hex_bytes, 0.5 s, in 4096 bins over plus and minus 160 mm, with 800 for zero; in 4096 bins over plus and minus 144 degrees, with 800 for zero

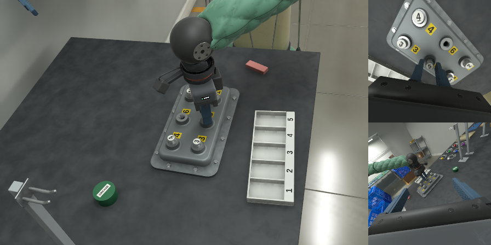R -384 433 846, 62 27 -74, -79 27 -56, 110. L -50 651 609, 0 100 1, -18 -1 98, 29. Camera 718, -11 74 67, 99 15 0

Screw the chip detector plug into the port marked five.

8008007FF8008008000008037FB7FF801802710BD6
